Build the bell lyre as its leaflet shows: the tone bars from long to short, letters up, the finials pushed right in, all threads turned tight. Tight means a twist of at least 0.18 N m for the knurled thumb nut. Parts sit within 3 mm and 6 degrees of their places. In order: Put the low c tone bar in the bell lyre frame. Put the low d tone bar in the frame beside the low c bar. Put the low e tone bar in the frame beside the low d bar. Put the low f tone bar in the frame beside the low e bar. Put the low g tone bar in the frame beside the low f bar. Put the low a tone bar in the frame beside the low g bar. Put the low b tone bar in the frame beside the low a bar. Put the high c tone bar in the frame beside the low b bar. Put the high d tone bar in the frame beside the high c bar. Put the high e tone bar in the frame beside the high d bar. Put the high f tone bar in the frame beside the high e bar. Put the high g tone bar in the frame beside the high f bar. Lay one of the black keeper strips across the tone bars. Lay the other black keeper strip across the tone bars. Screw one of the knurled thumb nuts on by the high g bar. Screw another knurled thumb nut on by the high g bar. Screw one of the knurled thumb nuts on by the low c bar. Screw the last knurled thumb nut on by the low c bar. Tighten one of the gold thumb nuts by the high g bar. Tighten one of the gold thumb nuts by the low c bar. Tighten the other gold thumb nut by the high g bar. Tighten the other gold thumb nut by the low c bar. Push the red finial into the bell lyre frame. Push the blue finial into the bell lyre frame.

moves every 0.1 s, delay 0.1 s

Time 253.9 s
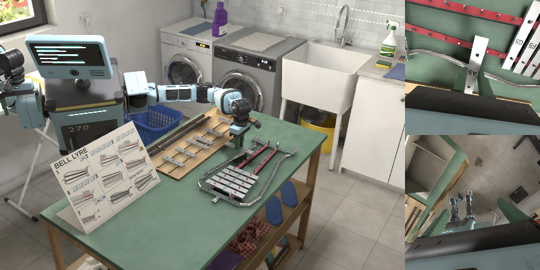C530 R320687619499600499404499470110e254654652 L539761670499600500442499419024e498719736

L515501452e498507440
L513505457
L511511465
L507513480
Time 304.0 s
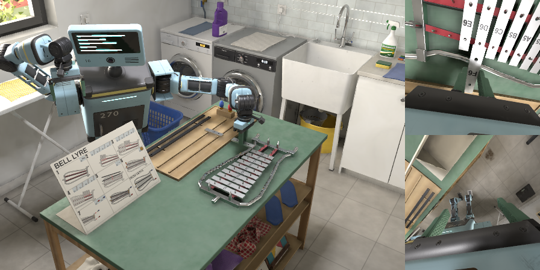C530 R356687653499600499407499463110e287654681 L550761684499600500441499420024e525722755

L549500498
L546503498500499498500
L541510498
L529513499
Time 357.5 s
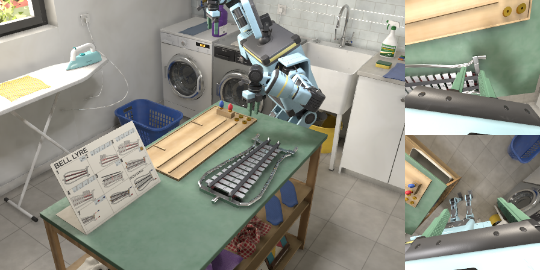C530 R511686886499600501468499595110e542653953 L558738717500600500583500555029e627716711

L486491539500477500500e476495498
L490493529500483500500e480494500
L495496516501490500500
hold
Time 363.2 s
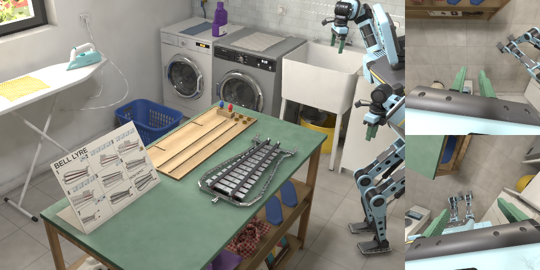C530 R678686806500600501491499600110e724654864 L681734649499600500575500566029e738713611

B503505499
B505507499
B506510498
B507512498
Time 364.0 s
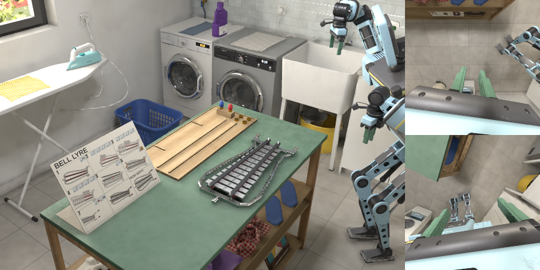C530 R674686799500600501492499600110e721654856 L676733643499600500576500565029e732713603

B513521496
B514523496
B515524495
B517525494
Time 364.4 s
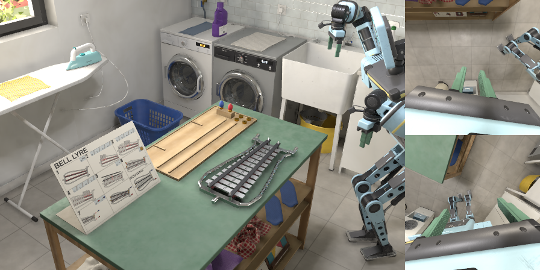C530 R669687790500600501494499600110e716654845 L669733633499600500577500564029e723713591

B518527494
B519529495
B519530494
B520532494
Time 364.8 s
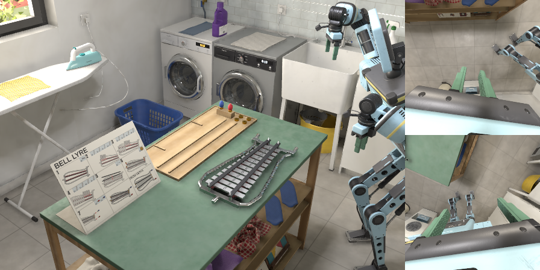C530 R663687781500600501495499600110e712654836 L661733624500600500578500563029e716713582

B521533493
B522534493
B523535493
B524536493
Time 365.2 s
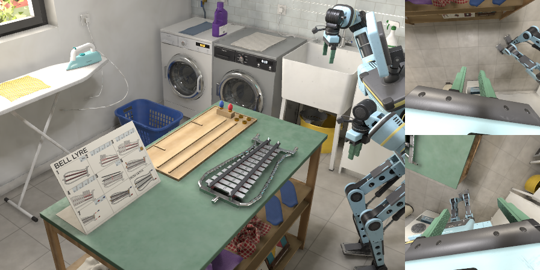C530 R656687768500600501497499600110e706654822 L650733611500600500579500561029e704713569

B524537493
B524538493
B525539492
B526539492
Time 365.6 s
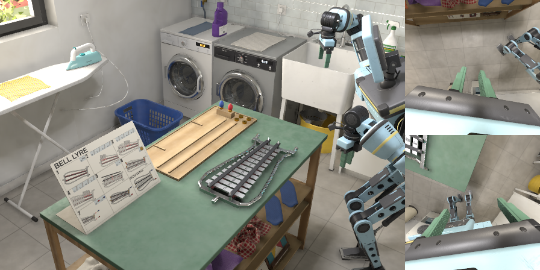C530 R647687753500600501499499600110e698654807 L638733597500600500580500560029e691713553

B526539492
B526540492
B526540492
B526540492
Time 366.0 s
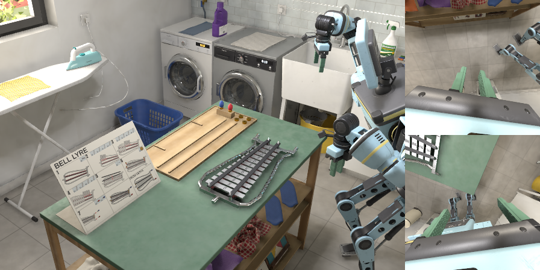C530 R637687738500600501502499600110e689654791 L624733582500600500582500558029e676713537

B526541492
B526541492
B526540492
B526540492
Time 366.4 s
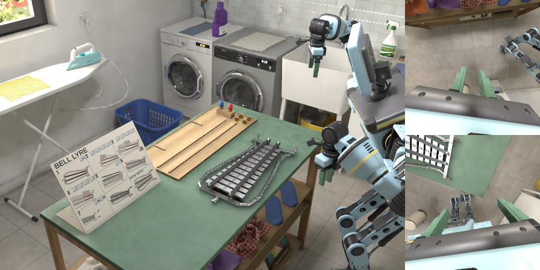C530 R627687723500600501504499600110e680654774 L610733567500600500583500556029e661713521

B526540492
B525539492
B525538492
B525538492
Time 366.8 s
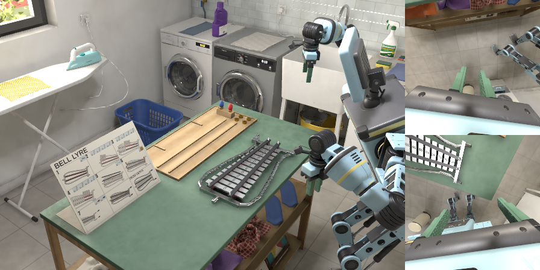C530 R616687708500600501507499600110e671654758 L596734553500600500584500554029e645713506

B524538493
B523537493
B523535493
B523534493
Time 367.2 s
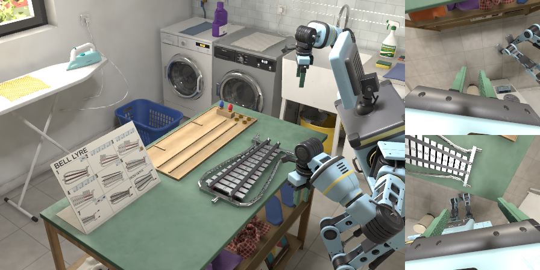C530 R605687693500600501509499600110e659654740 L580734538500600501586500552029e627713488

B521533493
B520532493
B520531494
B519529495
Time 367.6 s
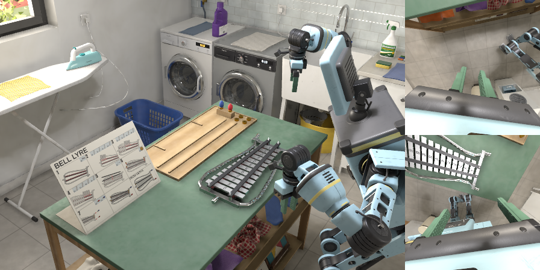C530 R596687681500600501511499599110e651654727 L568734527500600500587500550029e614713476

B518528495
B517526494
B516525495
B515523496
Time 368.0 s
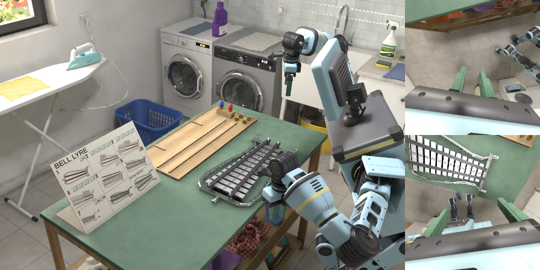C530 R588687673500600501513499599110e646654719 L558734519500600500587500548029e605713469

B514521496
B512519496
B511517496
B510516497
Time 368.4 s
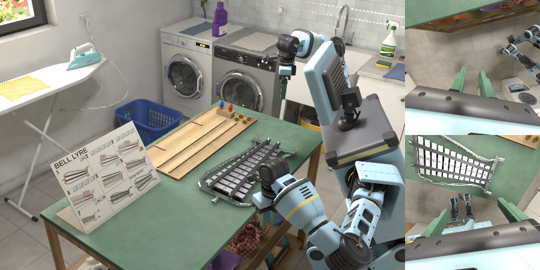C530 R582687665500600501514499599110e640654711 L550734512500600501588500547029e596713461

B509514497
B508512498
B506510498
B505508498
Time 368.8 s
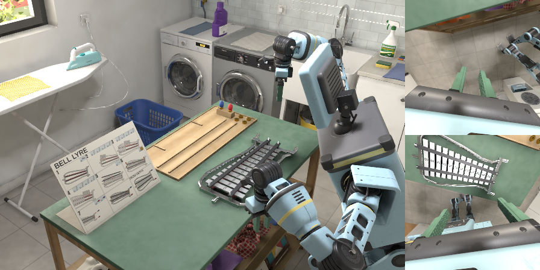C530 R577687660500600501515499599110e636654705 L544734507500600501588500547029e590713455

B503505499
B502503499
hold
hold
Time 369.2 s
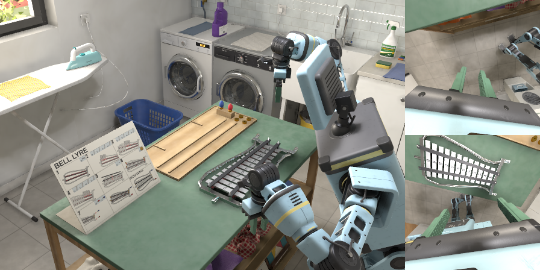C530 R576687658500600501515499599110e635654703 L542734505500600501589500546029e588713454

hold
B501498500
B503494500
B505489500
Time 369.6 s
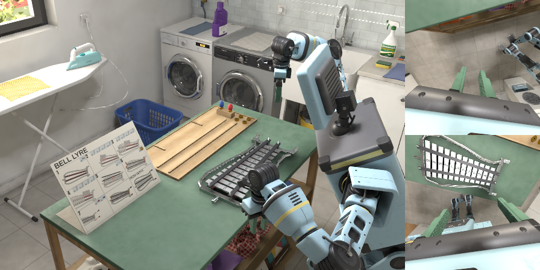C530 R576686659500600501515499599110e635654704 L542734506500600501589500546029e588713455

B505488500
hold
hold
hold
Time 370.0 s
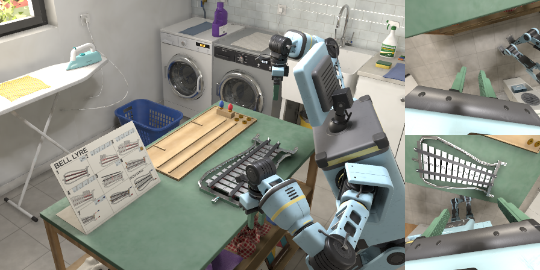C530 R575687664500600501515499599110e634654708 L541733511500600500589500546029e587713459

hold
hold
hold
hold
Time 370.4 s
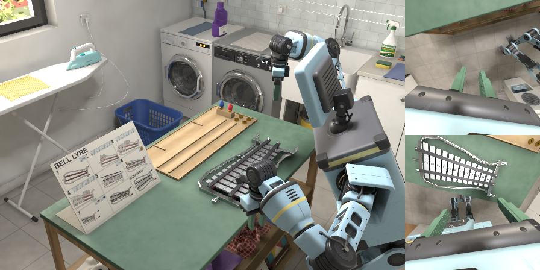C530 R575687663500600501515499599110e634654708 L541733510500600500589500546029e587713458

hold
hold
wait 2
R500500501
R501500503500501500500
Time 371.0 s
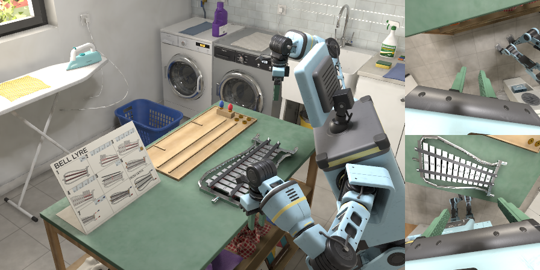C530 R575687663500600501515499599110e634654708 L541734510500600500589500546029e587713459

R502499507500502501500
R503499510500503501500e509501503
R504499513500505501500e512501503
R505498517500506502500e515502505
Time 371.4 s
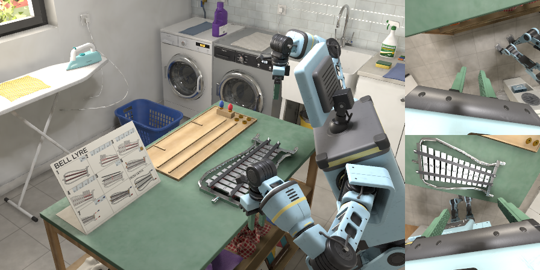C530 R576686666499600501518499598110e636654709 L541734510500600500589500546029e587713459

R506499520500506502500e517504507
R508500523500507502500e518506508
R509500525500508503500e520508510
R511501527499509503500e522509510
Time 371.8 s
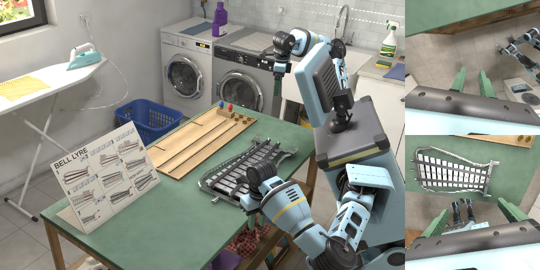C530 R578686674496600501527500596110e643656712 L541734510500600501589500546029e587714458

R513502529498509502500e524510511
R514504530498509502500e524513511
R514506530498509502500e524516512
R515509529497509502500e524519512
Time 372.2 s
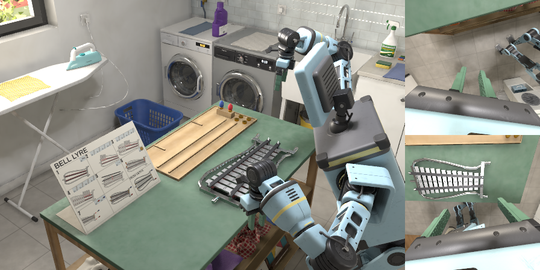C530 R584687686492600499540504591110e653661717 L541733510500600501589500546029e587713458

R516511529496509502500e524521513
R516515527496509502500e522524513
R515518525495508501500e520526513
R513520523494506500500e517528513
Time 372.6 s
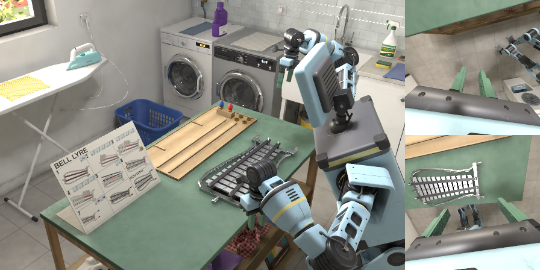C530 R591693700488599494553512584110e665674724 L541734510500600501589500546029e587714459

R511522520494505500500e514529513
R510525516494504500500e511531513
R507526512494503500500e507532513
R504527508494501500500e503532512
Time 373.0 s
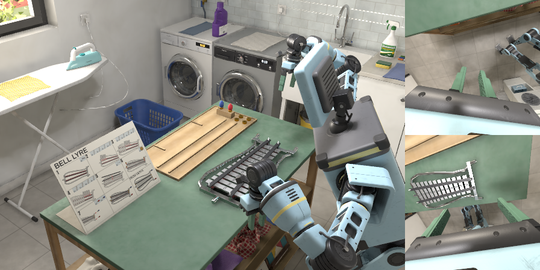C530 R595701708486598486559520579110e669684729 L541733510500600501589500546029e587713459

R500527504495500499500e498530511
R497527499495498499500e494531511
R495526496495497499500e490529510
R493525493496496499500e486527509
